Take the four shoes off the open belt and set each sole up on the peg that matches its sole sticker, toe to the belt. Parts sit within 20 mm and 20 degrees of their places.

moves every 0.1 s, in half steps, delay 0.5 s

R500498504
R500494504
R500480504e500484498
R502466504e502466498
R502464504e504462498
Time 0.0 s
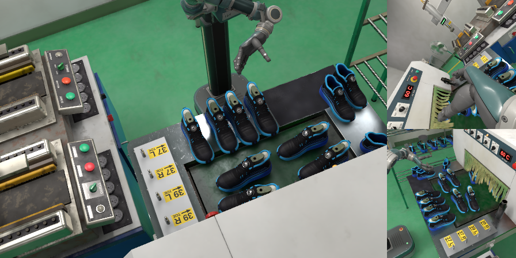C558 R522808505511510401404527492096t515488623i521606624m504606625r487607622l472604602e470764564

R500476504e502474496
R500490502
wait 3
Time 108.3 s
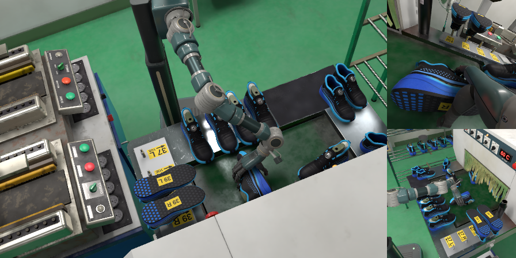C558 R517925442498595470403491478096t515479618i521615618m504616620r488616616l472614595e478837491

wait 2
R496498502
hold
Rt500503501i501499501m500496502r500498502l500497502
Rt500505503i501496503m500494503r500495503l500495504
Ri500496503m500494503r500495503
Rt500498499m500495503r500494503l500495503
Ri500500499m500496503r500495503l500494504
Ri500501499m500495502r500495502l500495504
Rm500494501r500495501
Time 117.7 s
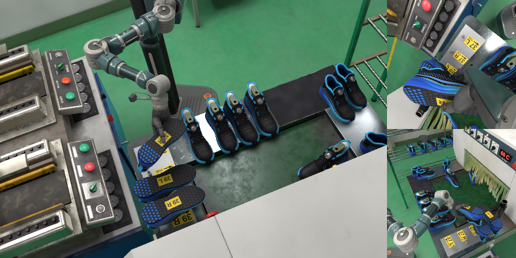C558 R428850450518536409468590529069t514507626i520594626m503587628r488583621l471604603e368812535

hold
hold
R500494504498500502500
hold
hold
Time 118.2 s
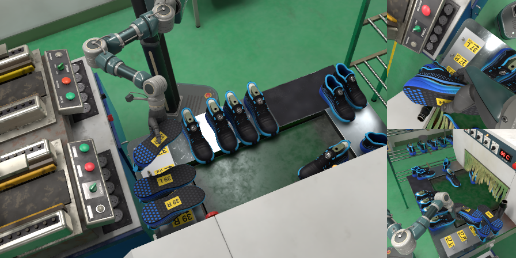C558 R426851450517537409468590530069t514507626i520594626m503587628r488583621l471604603e365812539

R501496506
R499506506498506498500
R499520506495512494500
R499536508493516489500
R497550508493522487500
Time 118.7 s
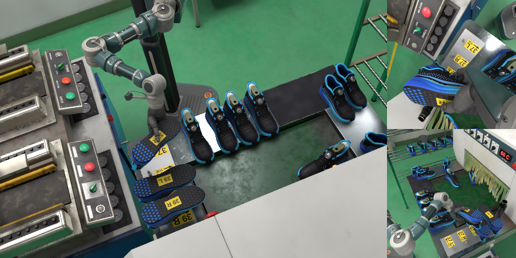C558 R425851451517537408468590530069t514507626i520594626m503587628r488583621l471604603e365812539

R493564509492528483500
R493574509490532479500e505536490
R491574511490534479500
R491568509490532481500
R489556509491528485500
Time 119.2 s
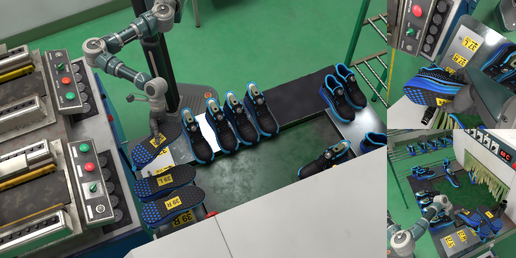C558 R424858451510533406477593530069t514507626i520594626m503587628r488583621l471604603e364814539

R489542507493522487500
R491526507495516490500
R491514507497510494500
hold
R498496504498502502500
